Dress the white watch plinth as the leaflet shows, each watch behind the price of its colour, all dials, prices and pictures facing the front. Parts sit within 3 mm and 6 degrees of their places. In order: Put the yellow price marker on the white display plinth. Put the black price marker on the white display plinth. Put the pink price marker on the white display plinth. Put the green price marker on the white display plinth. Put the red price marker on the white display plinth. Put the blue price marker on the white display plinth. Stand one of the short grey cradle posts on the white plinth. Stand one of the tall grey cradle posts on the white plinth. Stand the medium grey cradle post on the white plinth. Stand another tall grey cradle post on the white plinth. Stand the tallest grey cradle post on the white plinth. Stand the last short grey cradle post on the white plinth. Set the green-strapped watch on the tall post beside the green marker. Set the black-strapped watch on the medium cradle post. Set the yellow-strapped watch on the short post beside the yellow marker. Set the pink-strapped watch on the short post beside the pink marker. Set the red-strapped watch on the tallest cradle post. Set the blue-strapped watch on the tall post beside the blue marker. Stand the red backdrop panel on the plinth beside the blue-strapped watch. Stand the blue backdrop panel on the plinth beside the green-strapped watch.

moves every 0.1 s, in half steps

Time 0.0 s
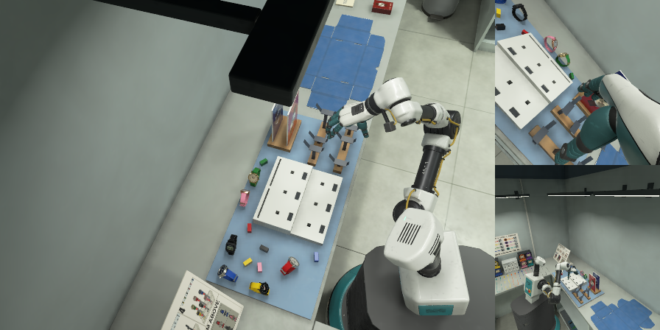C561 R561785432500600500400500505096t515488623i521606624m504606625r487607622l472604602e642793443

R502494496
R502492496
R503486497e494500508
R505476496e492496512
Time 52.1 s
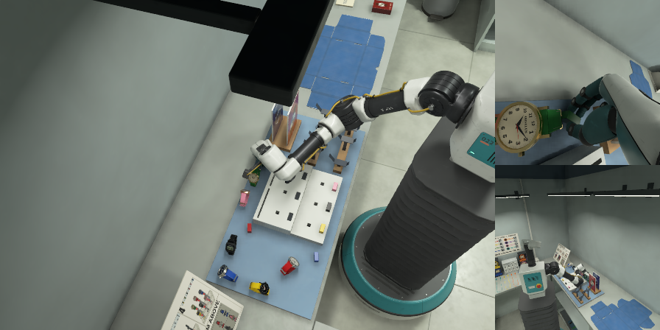C561 R491843443518598511447500585012t515532625i524558626m506559626r490541566l479539560e567789456

Ri500498499m500499499
Rt501508498i499497499m500498499r500500498l500501499
Rt502513496i498496498m500496497r500500497l501500497
R503490497500498500500t502514496i498494498
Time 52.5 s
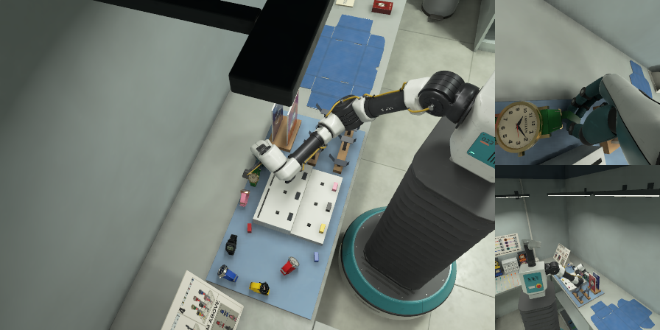C561 R491843443518598511447500585010t515533624i524557626m506558625r490540564l479539558e567789456

R503478497500494497500t502514496i499492498m500494498r500500497l501500497
R503466495499482493500r500500497l500500497
R505458488498464486500t501513496i499492497
R510456481497450479500m499493497r500500497l500500498
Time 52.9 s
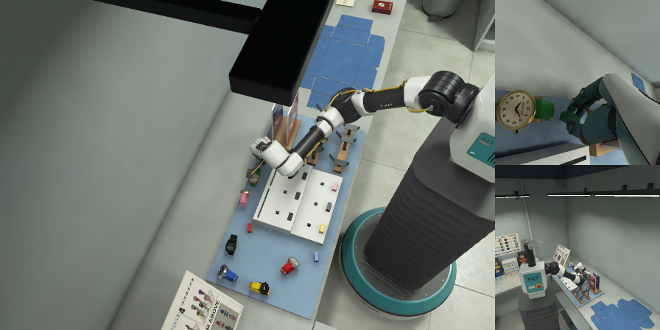C561 R492836441523596514433505574009t515533624i524557626m507558626r490540561l479539555e566785461

R514456477498442476500l500501498
R518458472499438474500t502513496r500501497l500501498
R519464467499438474500
R520468465498438476500
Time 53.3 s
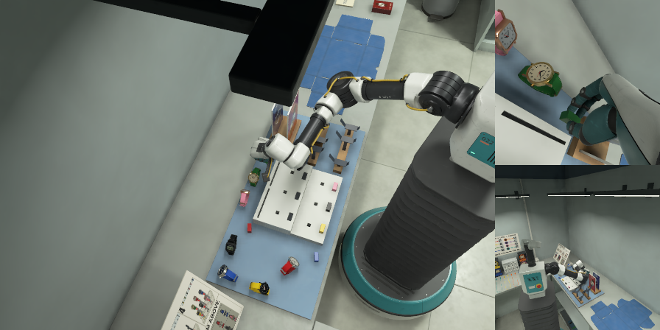C561 R496828436531592525410520538009t515533624i524557626m506558625r490541558l479540553e563775470

R520472465496438477500r499501498l500501499
R520476462496438477500
R517480459496436477500
R515486456493438480500
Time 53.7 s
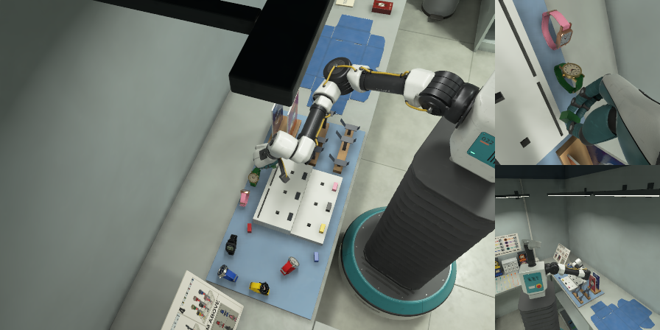C561 R499824429531587537407536495009t515533624i524557626m506558625r490542556l478541552e559763474

R513490454492438481500r500501499l500501499
R513492454489438481500
R511494454487436482500
R511496454487436485500
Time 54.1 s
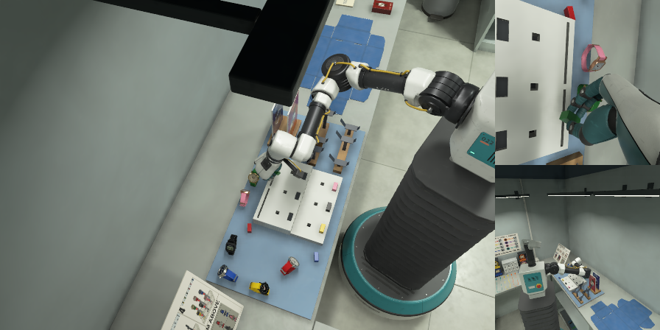C561 R501823420524587544425545452009t515533624i524557626m506558625r490543556l478542551e557759474

R512498453485436486500
R513496454483436486500
R513496457481436487500
R513498457480436489500
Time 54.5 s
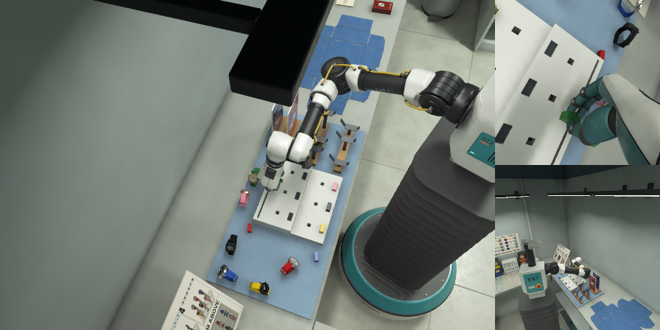C561 R503823411512590541460543419009t515533624i524557626m506558625r490543556l478542551e556761473

R516500457478436490500
R516498460478436493500
R514498461476436494500
R514498461474438494500
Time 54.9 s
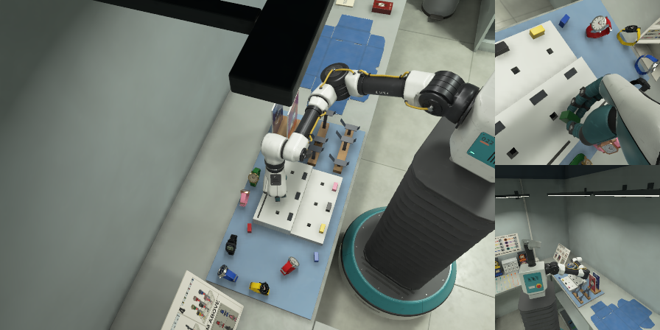C561 R506824402501596529503529404009t515533624i524557626m506558625r490543556l478542551e556764470

R516500463474438494500
R517498464472438495500
R515500466470438496500
R515500469469440498500
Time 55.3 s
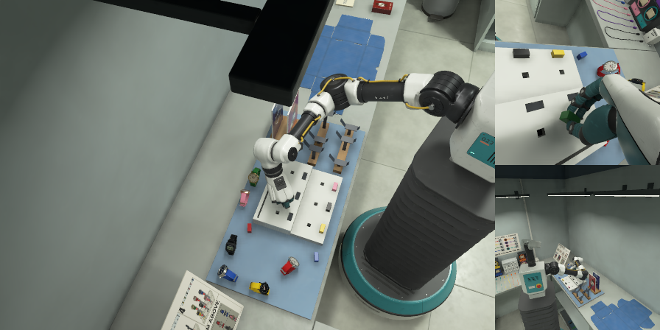C561 R508824394496600507546508412009t515533624i524557626m506558625r490543556l478542551e556770464

R518500469469440498500
R516500470467440499500
R515502471466440497500
R515506471466442497500
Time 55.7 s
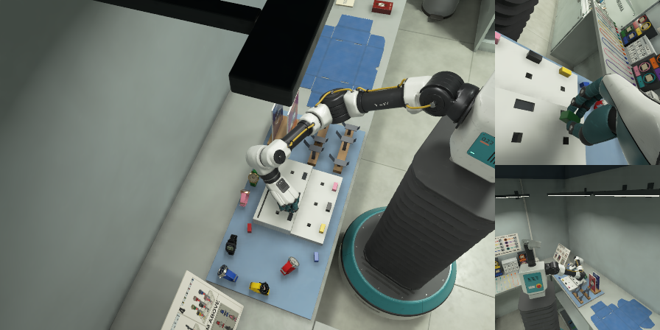C561 R511825387500598482579489439009t515533624i524557626m506558625r490543556l478542551e555777454

R513508473467446499500
R510510478474458501500
R508514488484474500500
R506512495493488501500
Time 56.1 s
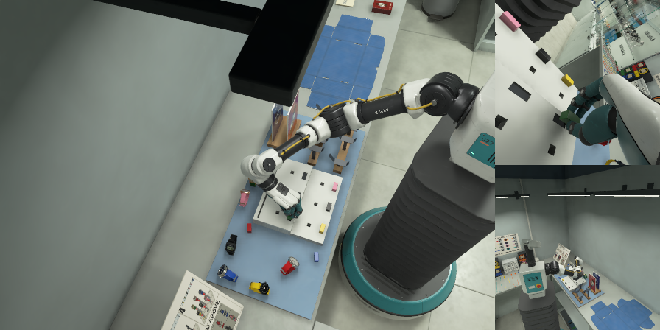C561 R513828382507594467591480464009t515533624i524557626m506558625r490543556l478542551e554781443

hold
R503498500500498500500
hold
hold
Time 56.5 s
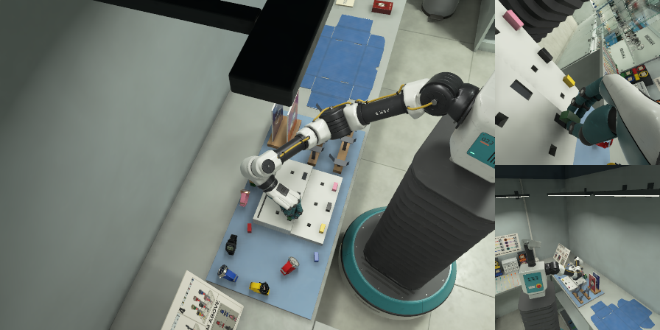C561 R513829382508594466592480466009t515533624i524557626m506558625r490543556l478542551e554782442

hold
R503498500500498500500
R503500500502496499500
R503502500
R503504500
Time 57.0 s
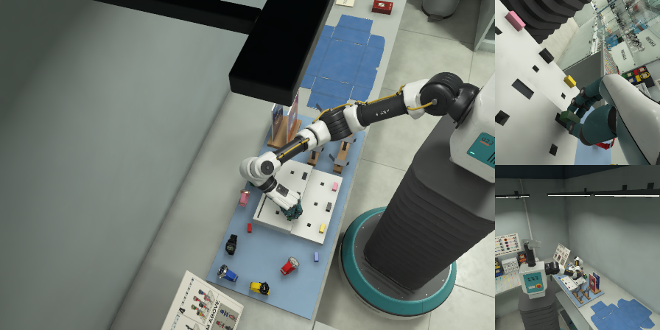C561 R513829382509594467592480467009t515533624i524557626m506558625r490543556l478542551e554782440

R503504500
R503504500
R503502503
R502500506
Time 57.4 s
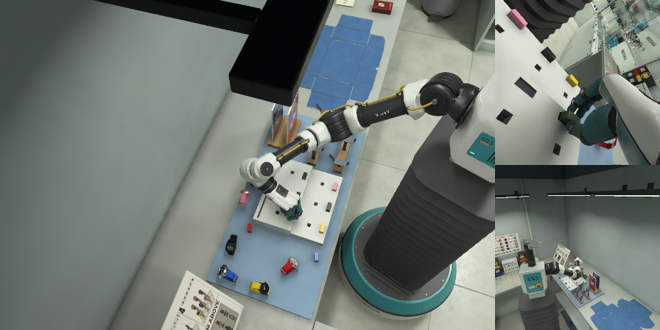C561 R513831382509594467592480467009t515533624i524557626m506558625r490543556l478542551e554782440

R501496507
R500496506
R503498503504500505500
R504498499509500511500
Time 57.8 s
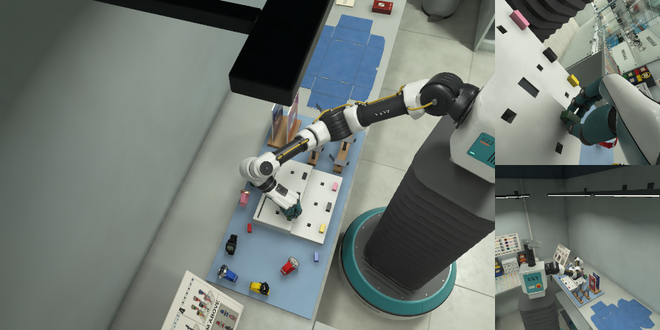C561 R513831383508594467593481467009t515533624i524557626m506558625r490543556l478542551e554782440

R506498498515502514500
R507500496515502514500
R507500496515500514500
R506500498512500511500
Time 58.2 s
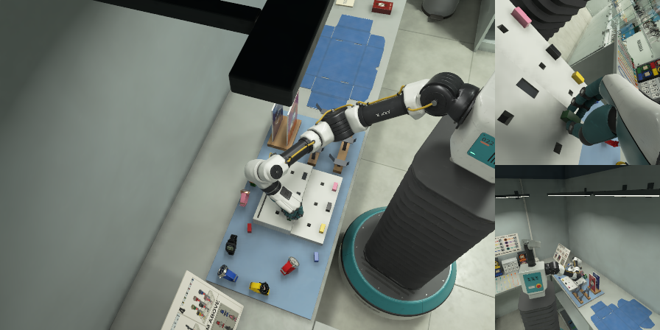C561 R514831383499597477594493465009t515533624i524557626m506557625r490543556l478542551e556784441

R506500498508500506500
R505502496
hold
hold
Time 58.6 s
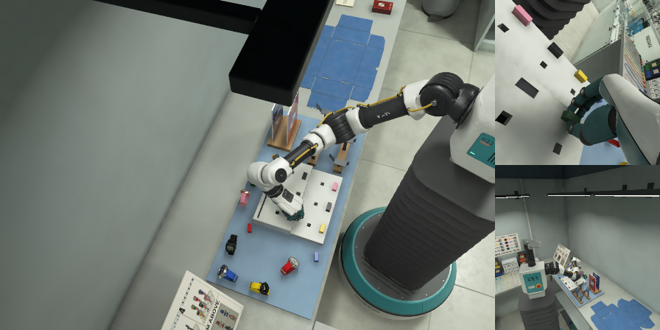C561 R514832382496598480594497465009t515533624i524557626m506558625r490543556l478542551e557785440

hold
Rt501507498i499496499m500497499
Rt499500500i500499500m500499500
Rt500498500i500502500m500502500
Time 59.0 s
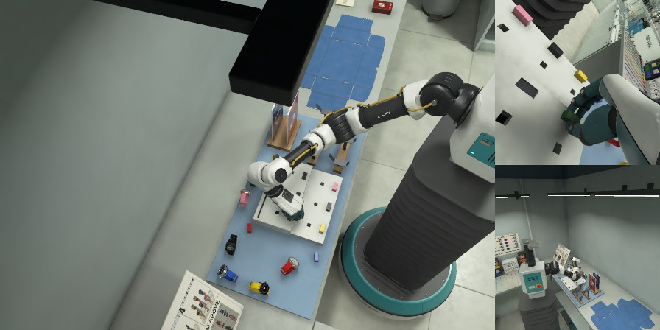C561 R514832382496598480594497465010t515532624i524558626m506558625r490543556l478542551e557785440

Rt500496500i500504500m500504500
Rt500492500i501511500m500510500r500499502l500499501
Ri500510500m500509500r500497503l501497503
Rt500497500i499506500m500506500r500498506l500499504
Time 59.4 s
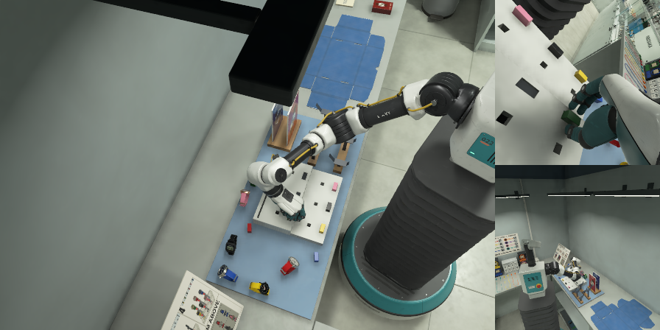C561 R514832382496598480594497465026t515525625i525566626m506566625r490541557l478541552e557785440

Rr500499504l501499503
Rr500500503l501499506
Rr500500502
R502490499500502500500r500500502
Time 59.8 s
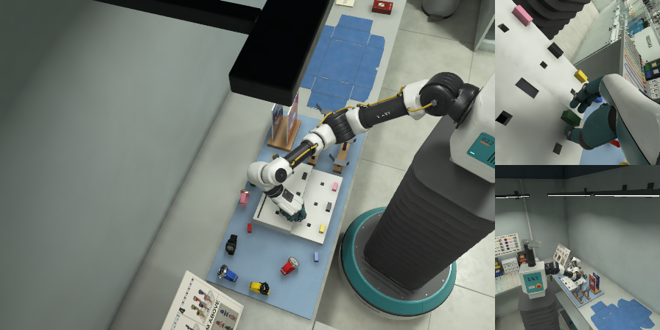C561 R514832382496598480594497465028t515525624i523568626m506568625r490540562l479539558e557785440

R502478499503506500500r500500502
R496470495506514500500r500500502
R491474492506524500500r500500502
R487480490508534501500r500500502
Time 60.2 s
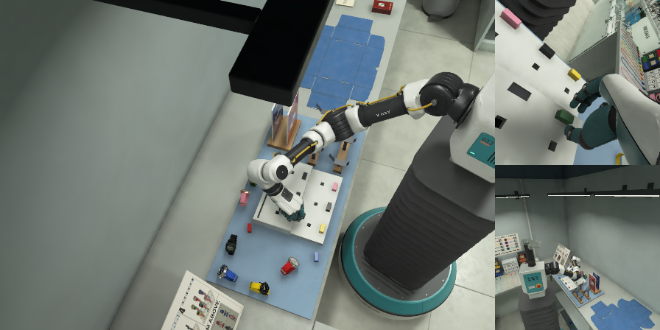C561 R512828381494598484590498456028t515525624i523568626m506568625r490540565l479539559e556784441

R484484490510540499500
R481488487510544499500
R478492487511548501500
R475494487513552500500
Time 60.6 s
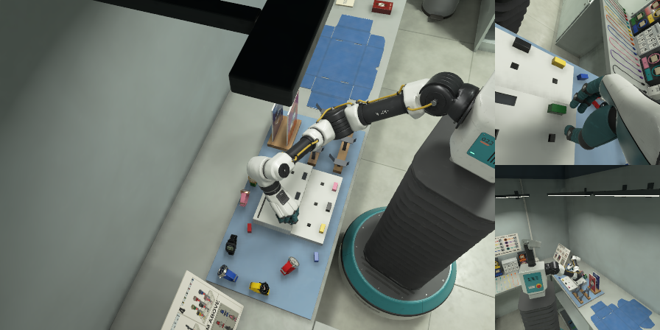C561 R508826380491599494572502431028t515525624i523568626m506568625r490540566l479539559e556783443

R474494485513558500500
R473496487511562501500
R473498487510562502500
R471498488508564501500
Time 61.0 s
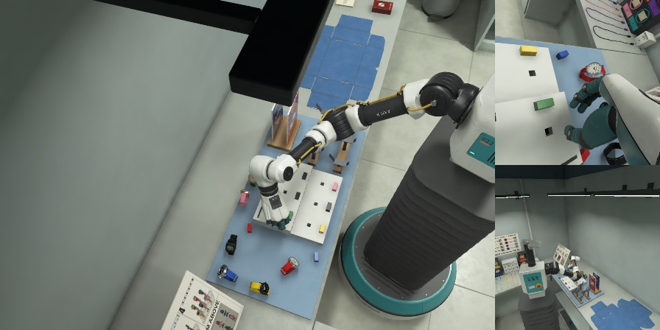C561 R502826377492599507536509407028t515525624i523568626m506568625r490540566l479539559e557785442

R470498489507566499500
R471500491506566500500
R471502491504566502500
R471502494504566502500
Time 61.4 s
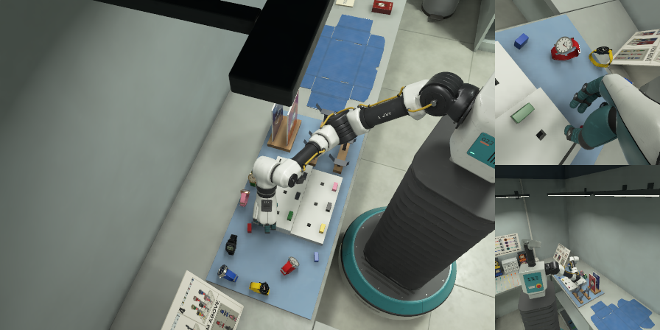C561 R495827376498599514490513401028t515525624i523568626m506568625r490540566l479539559e559788440

R472500495501564502500
R473500497500564503500
R472504498498566504500
R473504499498566504500
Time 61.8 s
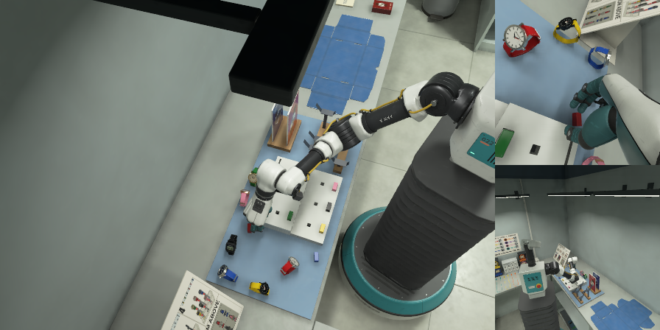C561 R490827375503599514451514414028t515525624i523568626m506568625r490540566l479539559e562791436

R473504499497566505500
R476504500494566505500
R477506501494566505500
R477506504495564507500
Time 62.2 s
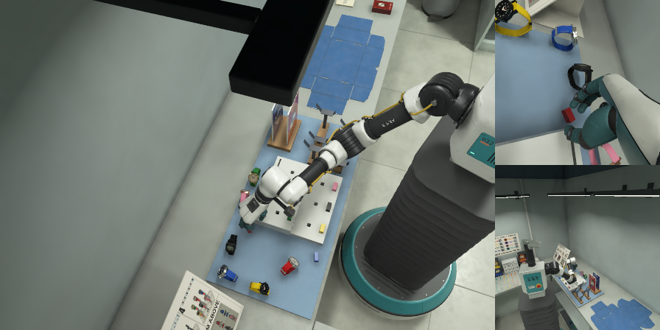C561 R483829375506600507413509451028t515525624i523568626m506568625r490540566l479539559e565795430

R479508503494562508500
R481510503494560508500
R485514505495554510500
R490514503497542508500
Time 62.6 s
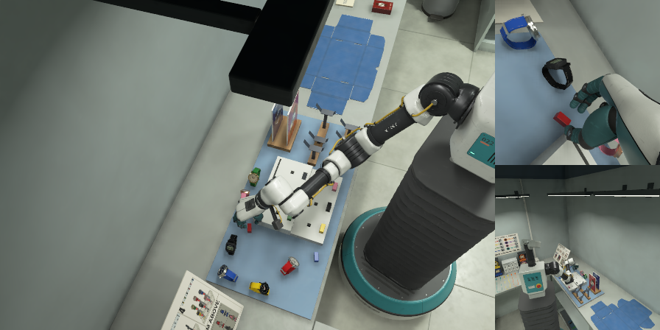C561 R478832375503600501400503491028t515525624i523568626m506568625r490540566l479539559e568797422

R495516504498526504500
R500510503500514503500
hold
hold
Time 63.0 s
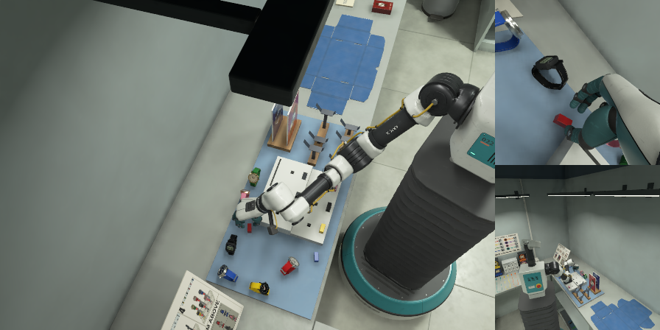C561 R477835376500600500400500504028t515525624i523568626m506568625r490540566l479539559e569797419

hold
hold
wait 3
R504512499500502500500
R504526499
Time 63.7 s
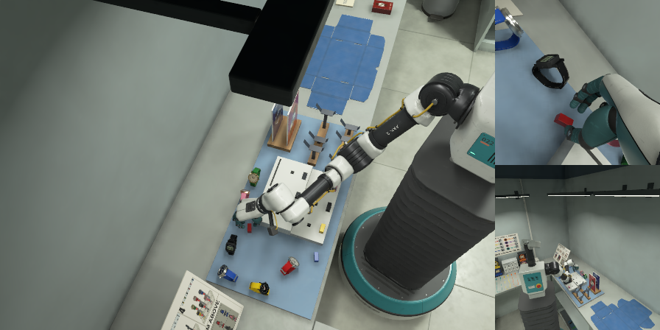C561 R478837376500600500400500504028t515525624i523568626m506568625r490540566l479539559e569798419

R504532499500502500500
R503526500498502501500
R503518500
R501510502
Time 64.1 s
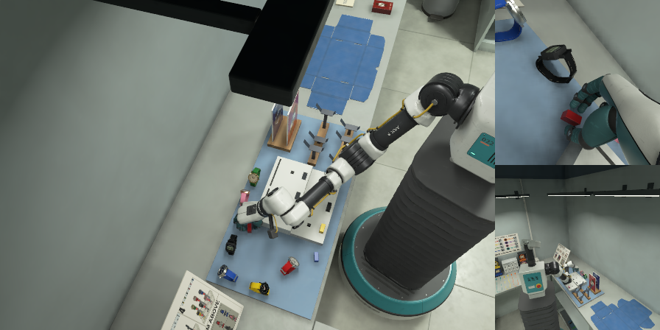C561 R478843376500600500400500505028t515525624i523568626m506568625r490540566l479539559e571798418

hold
hold
hold
Rt500505500i500493500m500495500
hold
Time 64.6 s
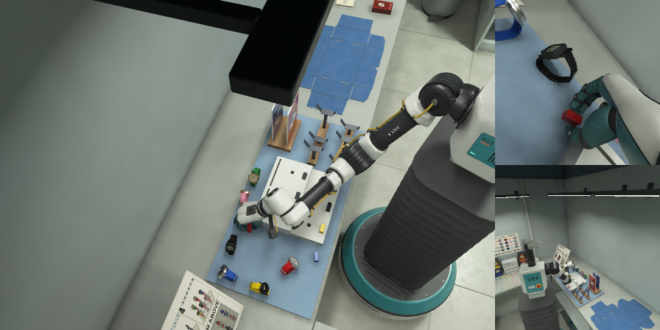C561 R477843376500600500400500505026t515526624i524567626m506567625r490540566l479539559e571798418

Rt500505500i500493500m500495500
Rt500505500i500493500m500495500
Rt500504500i500493500m500495500
Rt500505500i500493499m500495500
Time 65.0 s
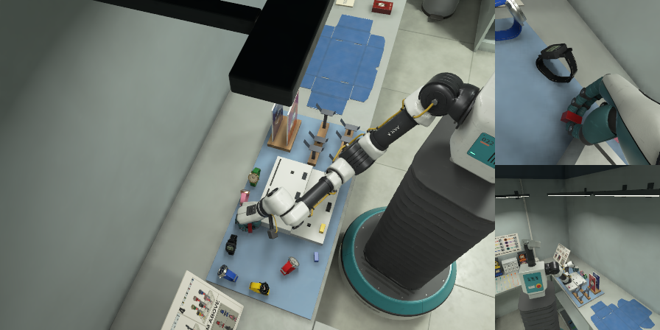C561 R477843376500600500400500505012t515532625i524557627m506560626r490540566l479539559e571798418

Rt500500499i500498499m500494500
Rt500506498i499496498m500498498
Rt501511497i499494498m500497498r500501498l500501498
Rt502516495i499492497m500497497r500500497l501500497
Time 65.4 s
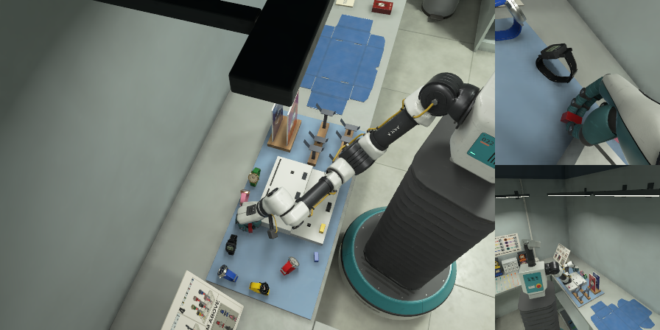C561 R477843376500600500400500505010t515532624i524556626m506559625r490540565l479539558e571798418

R504490499500498500500m500495498l501500497
R505478496500492500500r500500497l501500497
R506468495502484499500t501513496r500500497
R508464491503474497500m500494497l500500498
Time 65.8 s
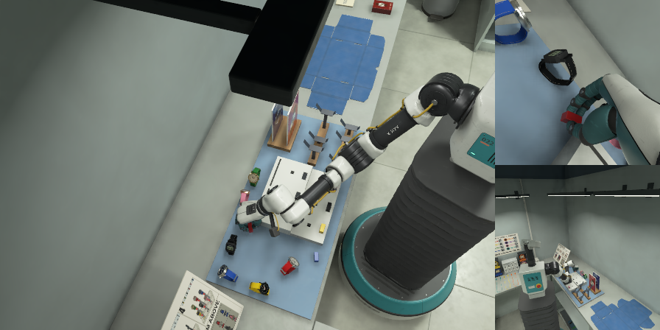C561 R478839375501600500400501497009t515533624i525556626m506559625r490540561l479539555e570798419

R511464488505462496500t502513496r500500497l500500498
R515464487505454496500
R518464490506446498500r500501497l500501498
R523464493506440498500
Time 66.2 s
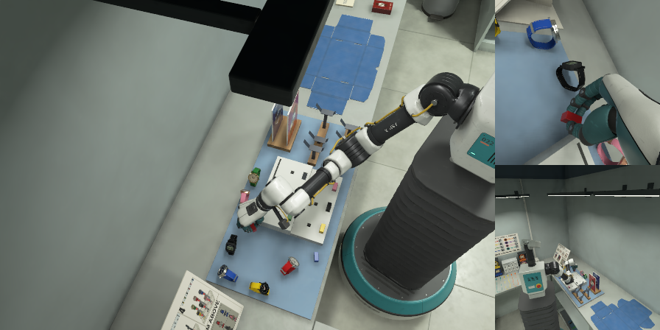C561 R481832373502600505407504463009t515533624i525556626m507559625r490540558l479540553e568797424

R528468502506436498500
R532474509506434498500r500501499l500501499
R536478514507434499500
R537482518507432499500
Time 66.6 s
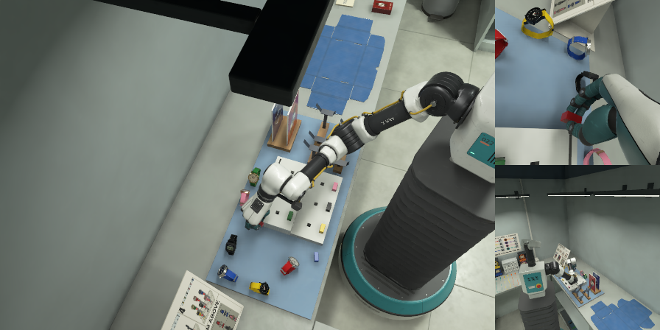C561 R487828375499599511434507425009t515533624i525556626m507559625r490541557l478541552e565794435

R541486523507432499500r499501499l500501499
R542488524507432499500
R543490526507434499500
R543492529506434498500
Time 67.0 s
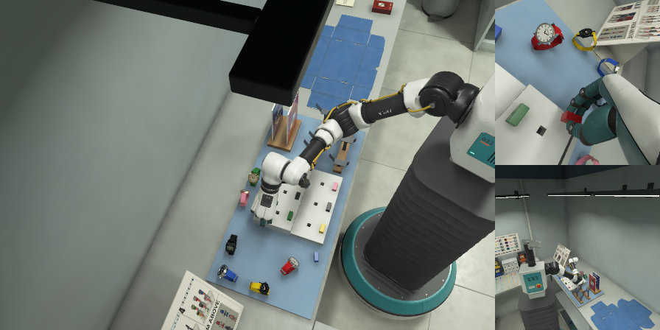C561 R495826380492599514477512403009t515533624i525556626m507559625r490542556l478542551e562788448

R544492533506434498500
R544494533506434498500
R546494535506434498500
R547496533504434499500t503514496i497492497r500501499
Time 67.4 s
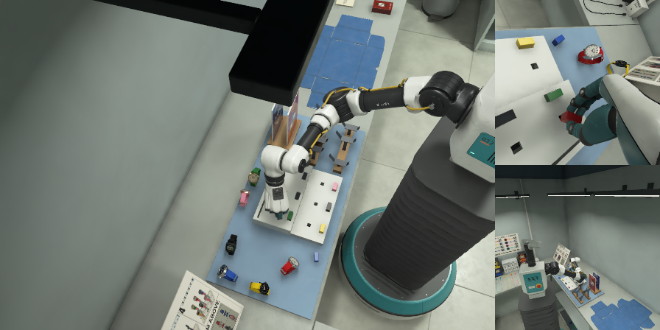C561 R503825386487598513518515403009t515533624i525556626m507559625r490542556l478542551e559779458

R547496536504434499500
R547498536503434497500
R545498537502434499500
R547500539500434497500
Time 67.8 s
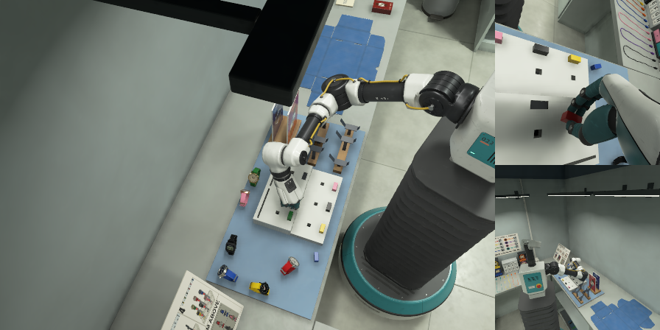C561 R513825394481598506566517426009t516533624i524556626m507559625r490543556l478542551e557772464

R547502539500434497500
R544506539500436497500
R535510531500448497500
R521514519500468497500
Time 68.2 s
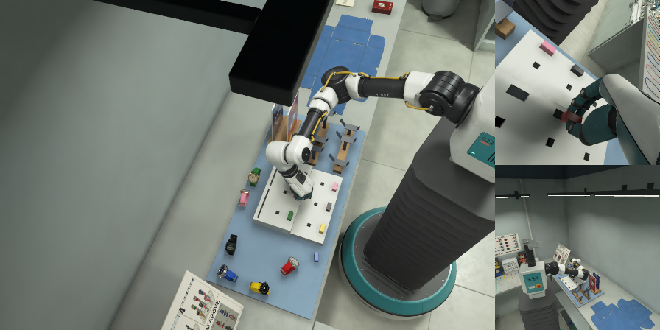C561 R521827401482598498590516459009t516533624i524556626m507559625r490543556l478542551e557767468

R512512508502486499500
hold
hold
hold
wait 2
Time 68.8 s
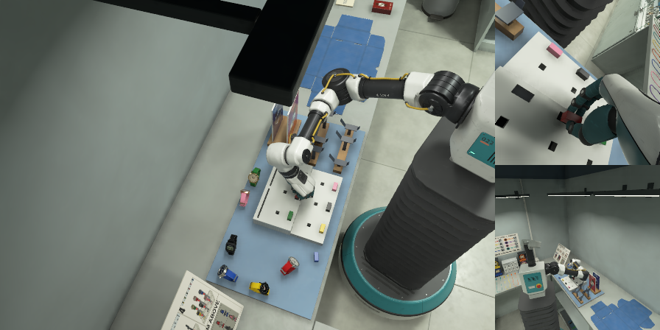C561 R522829402482598498591515462009t516533624i524556626m507559625r490543556l478542551e558769468

R499498498
hold
hold
hold
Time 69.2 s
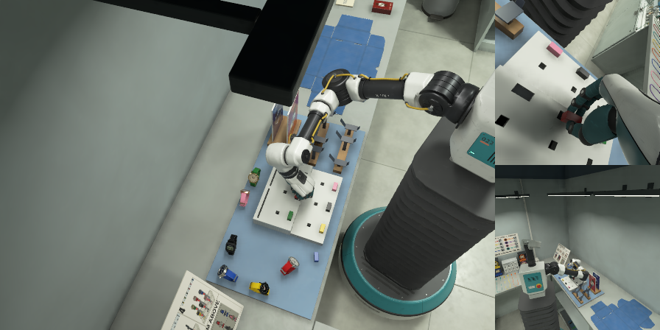C561 R521829402482598498591515462009t516533624i524556626m507559625r490543556l478542551e558769468

R503500500496502501500
R506500500493504504500
R504502502491504505500
R504502499491504505500
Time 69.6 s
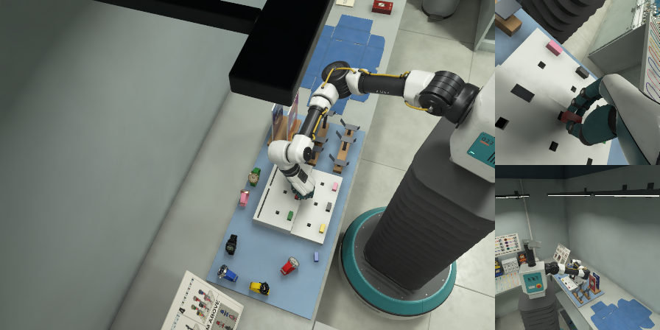C561 R522829402480598494590516459009t516533624i524556626m507559625r490543556l478542551e557764471

R503502500
R502504499
R502504499
R503504497
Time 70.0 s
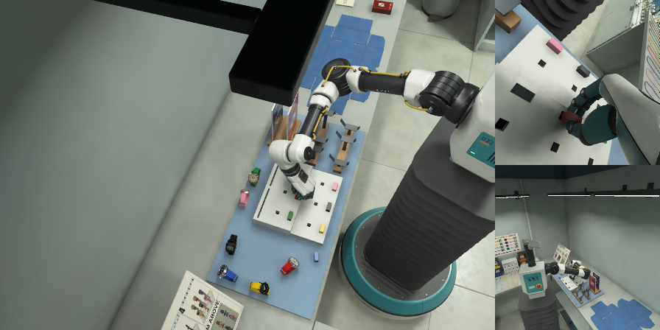C561 R522831402479597492589516458009t516533624i524556626m507559625r490543556l478542551e557763473

R504502499
R508500501
R510498502
R507498502499500498500
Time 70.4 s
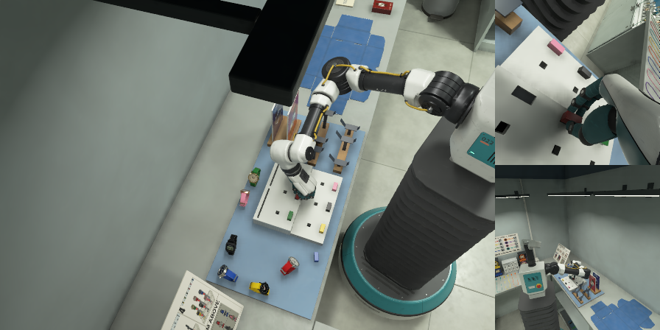C561 R523831402479597492589516458009t516533624i524556626m507558625r490543556l478542551e557762473

R503498500499500493500
R500500500502500487500i499492498m499496499
R499500498503500482500
R496500498503500479500
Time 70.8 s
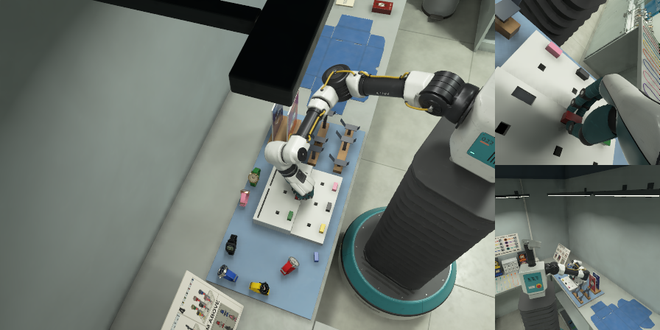C561 R522832402488599492591507458009t516533624i524556626m506558625r490543556l478542551e558767470

R497500500501500480500
R499502498501500483500
R499502498502498490500
R497502497
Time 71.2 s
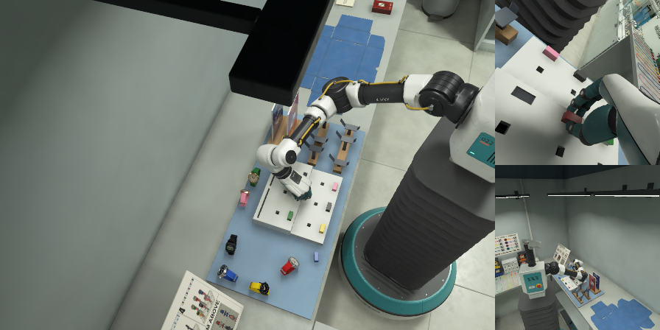C561 R522832402498600493591499459009t516533624i524556626m506558625r490543556l478542551e558774464

hold
R502500499
hold
hold
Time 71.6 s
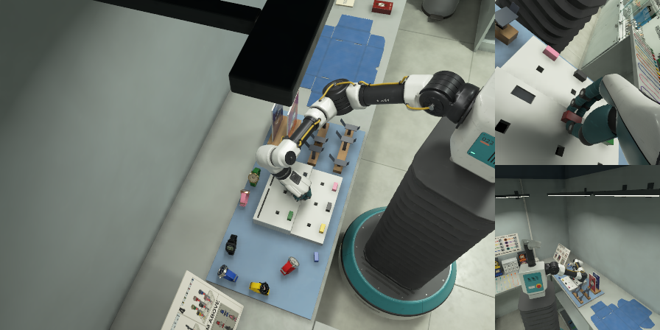C561 R522832402499600493591499459009t516533624i525556626m506558625r490543556l478542551e558775462

Rt501507498i499496499m500498499
Rt500499500i500499500m500499500
Rt500498500i500502500m500502500
Rt500496500i500504500m500504500
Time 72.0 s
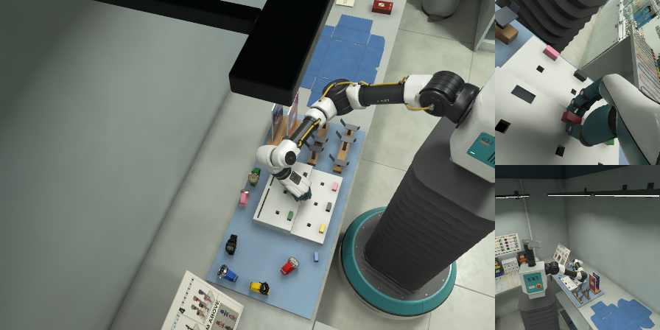C561 R522833402498600494591499459013t515531624i525558627m506559625r490543556l478542551e558775462

Rt500491500i499515499m500511500r500499502l500499501
Rt500483500i499521499m500516500r500498506l501497503
Rt500489500i499517499r500499504l500499504
Ri500507499r500497504l500499503
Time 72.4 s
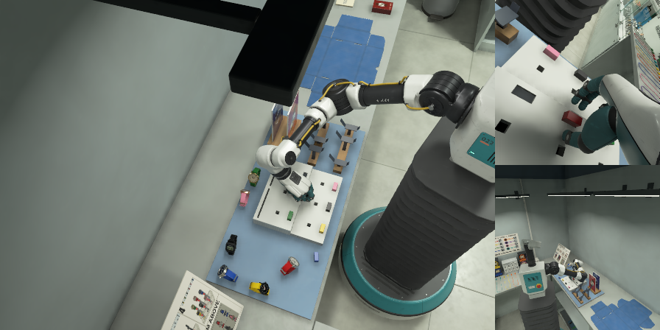C561 R522833402498600494591499459044t515517625i524577626m506575625r490541560l478540554e558775462

Rr500499505l501499506
hold
R502490499500502500500i500499500
R502476496r500500502
